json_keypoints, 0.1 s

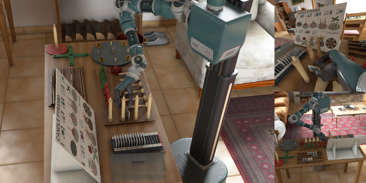R 399 -122 60, 23 64 -74, 95 -29 4, 15, tips 15 32 124, 24 62 125, 6 62 125, -10 40 66, -21 39 59. Base. Camera 1135 878 1155, -48 -61 -63, -81 59 5
{"arm": {"points": [371.3, -198.8, 147.7, 382.3, -117.1, 58.7, 415.7, -127.4, 60.3], "thumb": [15.1, 31.6, 124.4], "index": [23.9, 61.6, 125.0], "middle": [6.5, 61.7, 125.4], "ring": [-9.6, 39.9, 65.8], "little": [-21.0, 39.1, 59.4]}, "base": [0.0, 0.0, 0.000]}

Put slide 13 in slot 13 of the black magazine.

{"arm": {"points": [372.5, -193.8, 142.0, 383.3, -112.2, 52.9, 417.4, -122.7, 54.6], "thumb": [15.1, 31.5, 124.5], "middle": [6.4, 61.8, 125.4], "ring": [-9.7, 39.9, 65.8], "little": [-20.8, 39.1, 59.4]}, "base": [0.0, -0.1, 0.000]}
